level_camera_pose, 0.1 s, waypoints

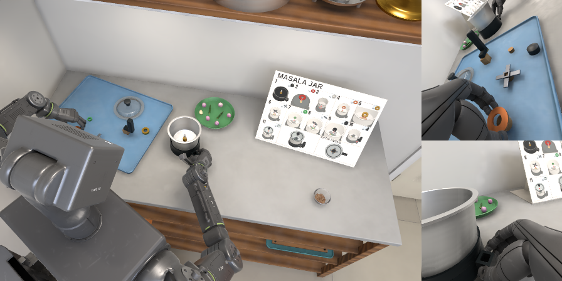R -10 1058 626, -42 71 56, 80 0 60, 16, tips 13 24 105, 20 52 105, 5 52 106, -8 36 47, -18 35 43. L -508 1046 728, 0 100 0, -97 0 -26, 32, tips 13 -17 104, 20 -61 105, 5 -60 105, -8 -34 51, -18 -33 46. Base. Camera 1082, 4 83 55, 100 -5 0
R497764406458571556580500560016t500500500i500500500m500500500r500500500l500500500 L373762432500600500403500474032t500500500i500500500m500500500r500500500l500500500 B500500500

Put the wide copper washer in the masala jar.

R497764406458571556580500560002t501518494i498490496m500492497l501499501 L377744431500600501403500474017t501487497i499507498m500505498r500499498l500499498
